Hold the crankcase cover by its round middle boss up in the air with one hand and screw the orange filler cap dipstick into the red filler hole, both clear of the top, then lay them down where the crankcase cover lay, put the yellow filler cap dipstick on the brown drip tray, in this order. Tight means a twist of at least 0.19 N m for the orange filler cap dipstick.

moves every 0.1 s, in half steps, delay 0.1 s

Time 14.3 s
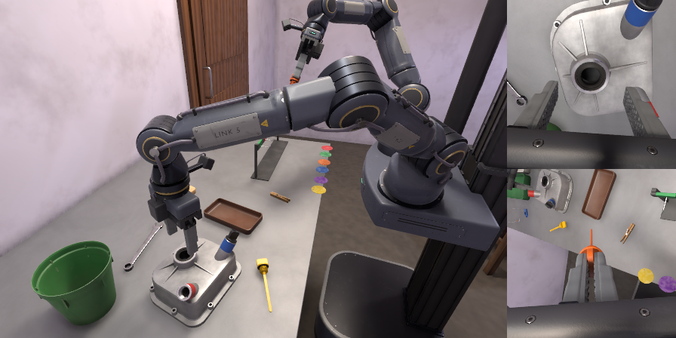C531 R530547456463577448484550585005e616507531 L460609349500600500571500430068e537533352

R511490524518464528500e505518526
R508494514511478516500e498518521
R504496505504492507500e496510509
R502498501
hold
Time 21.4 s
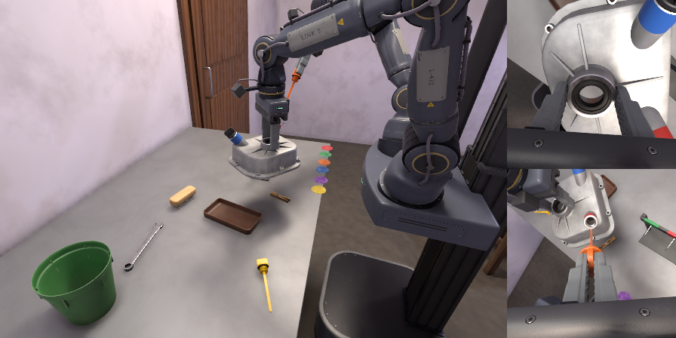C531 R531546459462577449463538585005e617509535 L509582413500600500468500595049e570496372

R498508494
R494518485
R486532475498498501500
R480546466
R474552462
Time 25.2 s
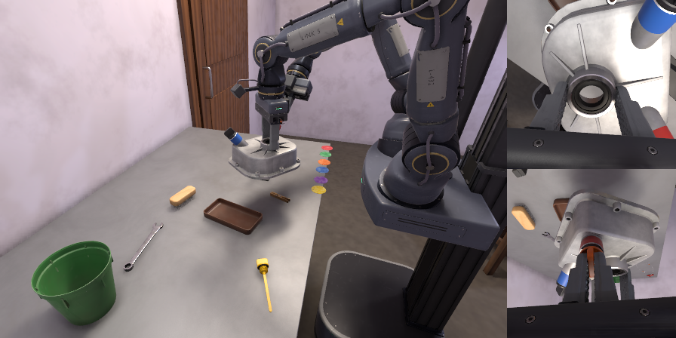C531 R517574440462577448575493434005e602500507 L509582413500600500469500595049e570496372

R502500499456590440500 L502494501
R502500499458590439500
R504498499458588439500
R504498499458590439500
R502500499458588439500
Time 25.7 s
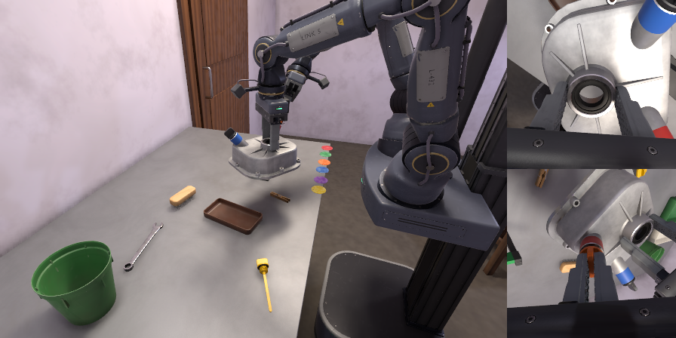C531 R517574439462577448486440421005e605497499 L509582412500600500469500595049e570496372

R502500499458588441500
R502500499456590440500
R504498499458590439500
R504498499458590439500
R502500499458590439500
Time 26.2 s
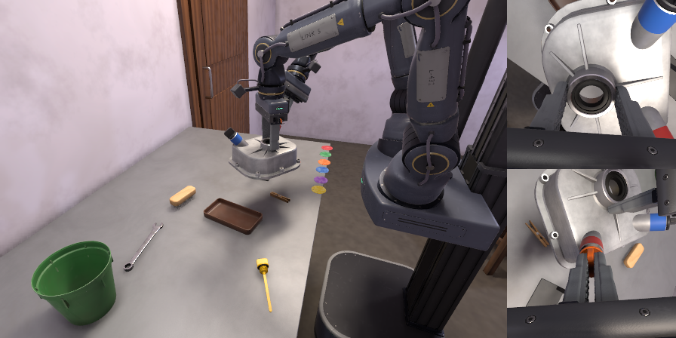C531 R517574439463577448412452492005e606495491 L509582413500600500469500595049e570496372

R502500499456590440500
R502500501456590440500
R502498499458588441500
R502498499459584443500
R502498499462576448500
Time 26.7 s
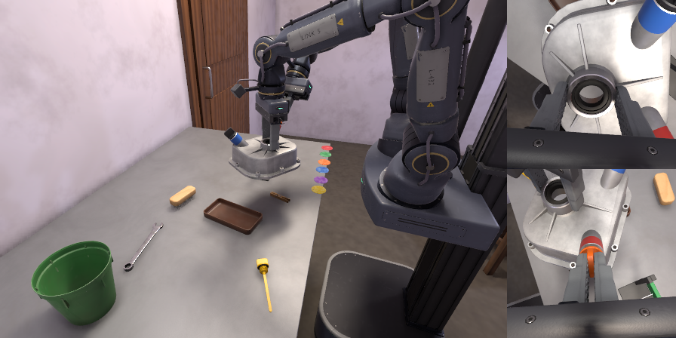C531 R517574439462577448432515572005e608494484 L509582412500600500468500595049e570496372

R502500499476548467500
R502498501489522484500
R502498501496508495500
hold
L502494501501500502500
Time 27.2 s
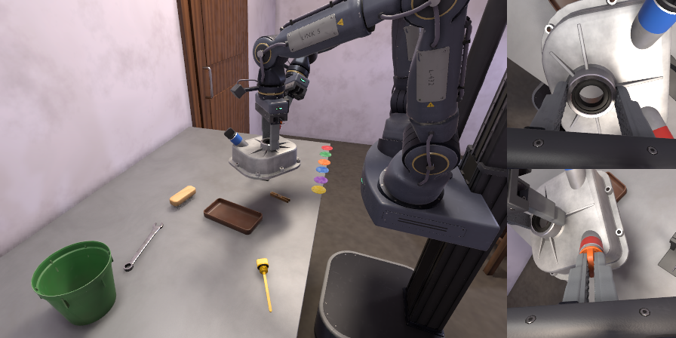C531 R517574439463577448462539584005e608494481 L509582412500600500468500595049e570496372

hold
R502498499498500501532
hold
hold
R504498501
hold
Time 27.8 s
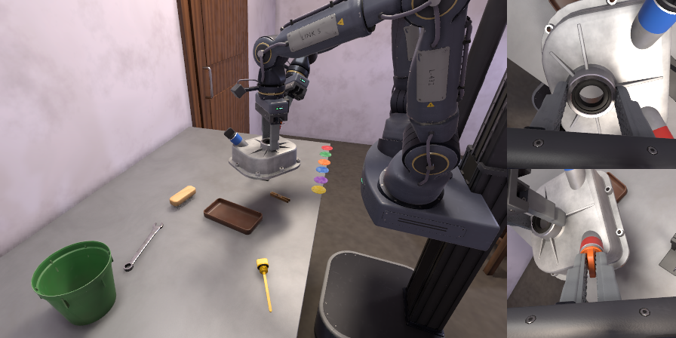C531 R517574439462576448462539584024e608494481 L509582413500600500468500595049e570496372

hold
R502498501503496503500
R502498501511480516500
R502498501519458530500
R503498503529436544500
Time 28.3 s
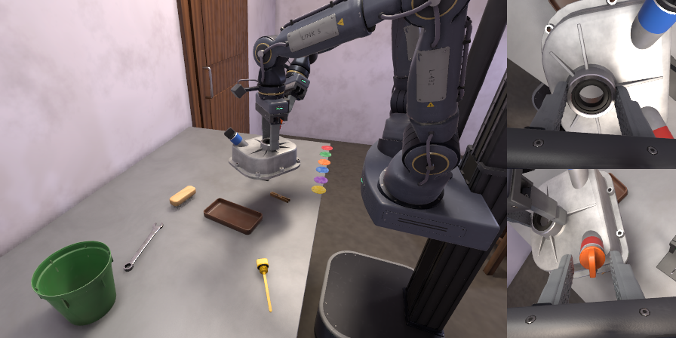C531 R517575439462576448451531581037e608494483 L509582412500600500468500595049e570496372

R503496503539420555500
R504496501542414561500
R504498501543410563500
R502498501543410563500
R502498501542412561500
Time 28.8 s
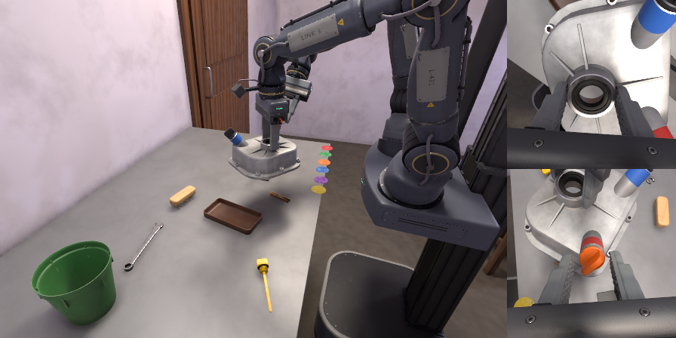C531 R517574439462576448407470522037e606495491 L509582413500600500468500595049e570496372

R502498501543410563500
R502498501543410563500
R502500501542412561500
R502498501543410563500
R502498501543410563500
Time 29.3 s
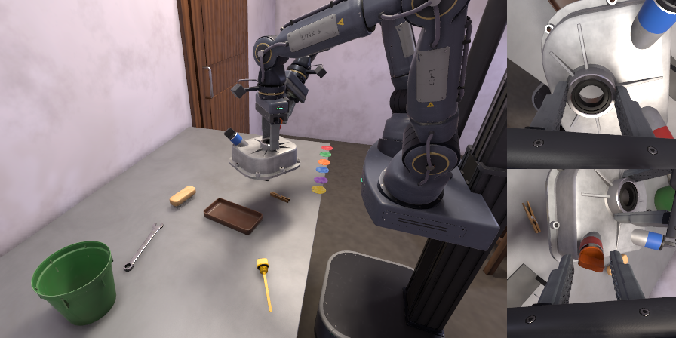C531 R517574439462576448457436437037e604497499 L509582413500600500468500595049e570496372

R504498501542412561500
R504500499543410563500
R502500501543410563500
R502498501543410563500
R502498501542412561500
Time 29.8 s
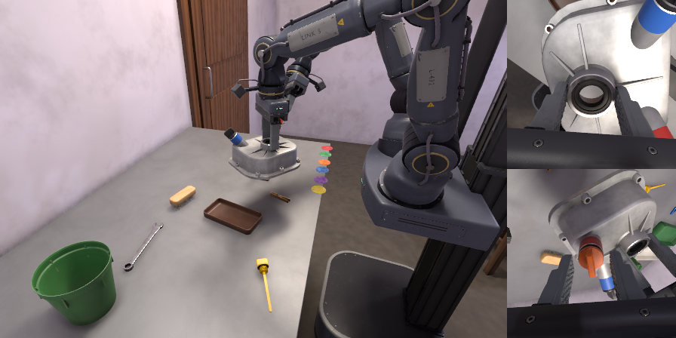C531 R517574440463576447553471420037e602500507 L509582413500600500468500595049e570496372

R504498501542412561500
R504498501543410563500
R502498499540412561500
R502500499543412563500
R502500501543412563500
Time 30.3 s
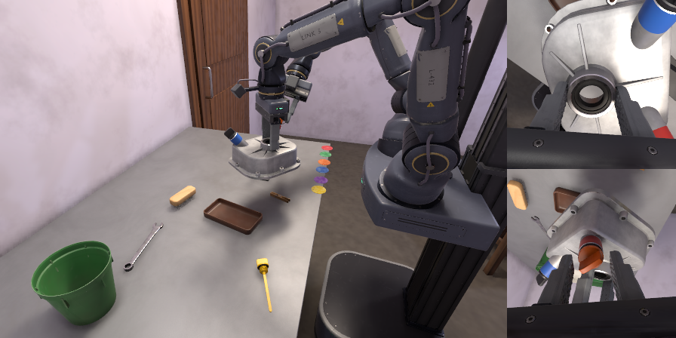C531 R517574439463576447592537489037e599505515 L509582413500600500468500595049e570496372

R504498501540412561500
R502498501541412563500
R502498499543412563500e486522523
R502500499542412561500
R502500499542414561500
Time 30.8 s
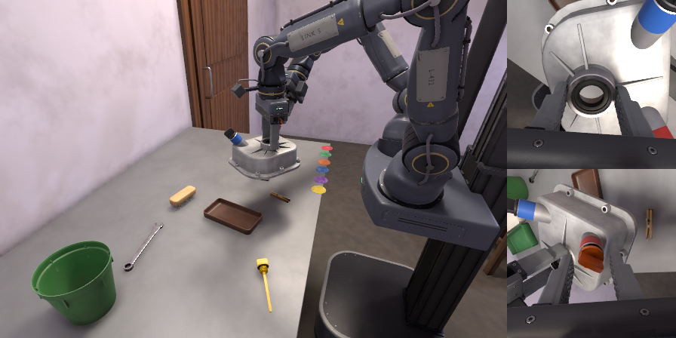C531 R517574439462576447532564570037e595512523 L509582413500600500468500595049e570496372

R502500499540416559500
R504498499533428551463
R502498501521456531500
R502500499507486510500
hold
